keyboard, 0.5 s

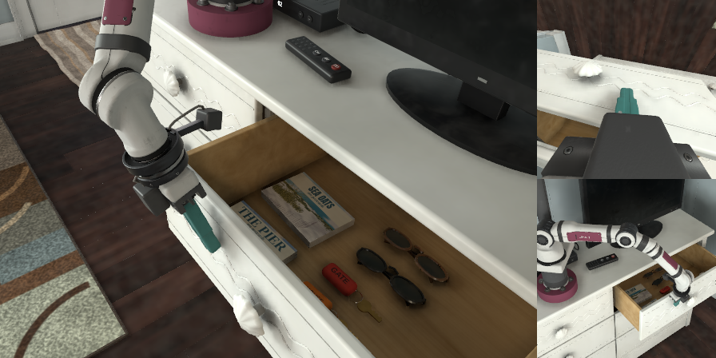R -70 485 410, 33 94 0, -59 21 78, 0. Camera 613, 1 67 74, 100 -2 0

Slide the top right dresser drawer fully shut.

> d67 f2 w50 i4 q1 l5
